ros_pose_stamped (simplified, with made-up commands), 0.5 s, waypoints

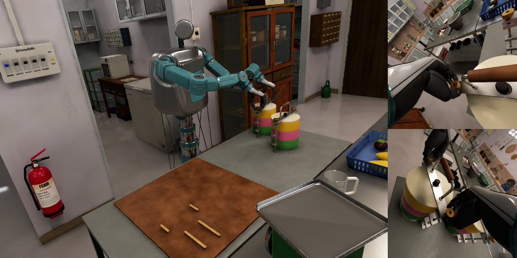R 544 -19 200, -1 -1 -100, 85 52 -1, 17, tips 15 31 124, 24 65 126, 6 62 125. L 565 182 202, 0 1 -100, -86 -52 0, 19, tips 16 -30 124, 24 -63 125, 6 -63 125. Base. Camera 985 -1461 714, -50 78 -38, 86 49 -11
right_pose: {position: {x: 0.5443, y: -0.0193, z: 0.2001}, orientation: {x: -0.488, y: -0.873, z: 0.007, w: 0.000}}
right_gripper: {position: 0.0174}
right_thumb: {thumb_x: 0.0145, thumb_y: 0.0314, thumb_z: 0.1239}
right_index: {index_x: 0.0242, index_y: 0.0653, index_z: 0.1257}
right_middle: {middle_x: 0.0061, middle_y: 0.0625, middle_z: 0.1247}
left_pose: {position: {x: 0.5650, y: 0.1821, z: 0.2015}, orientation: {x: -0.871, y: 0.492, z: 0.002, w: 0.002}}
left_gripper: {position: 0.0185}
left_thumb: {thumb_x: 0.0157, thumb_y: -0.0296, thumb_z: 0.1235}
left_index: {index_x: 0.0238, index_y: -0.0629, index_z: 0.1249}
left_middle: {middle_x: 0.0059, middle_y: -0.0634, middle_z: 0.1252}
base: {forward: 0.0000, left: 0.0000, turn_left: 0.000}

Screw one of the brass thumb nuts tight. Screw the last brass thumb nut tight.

right_pose: {position: {x: 0.5453, y: -0.0174, z: 0.2013}, orientation: {x: -0.872, y: -0.490, z: 0.000, w: 0.002}}
right_gripper: {position: 0.0016}
right_thumb: {thumb_x: 0.0165, thumb_y: 0.0439, thumb_z: 0.1198}
right_index: {index_x: 0.0232, index_y: 0.0561, index_z: 0.1227}
right_middle: {middle_x: 0.0062, middle_y: 0.0563, middle_z: 0.1228}
left_pose: {position: {x: 0.5645, y: 0.1820, z: 0.2014}, orientation: {x: -0.492, y: 0.871, z: 0.002, w: -0.001}}
left_gripper: {position: 0.0026}
left_thumb: {thumb_x: 0.0165, thumb_y: -0.0415, thumb_z: 0.1208}
left_index: {index_x: 0.0231, index_y: -0.0576, index_z: 0.1234}
left_middle: {middle_x: 0.0059, middle_y: -0.0570, middle_z: 0.1227}
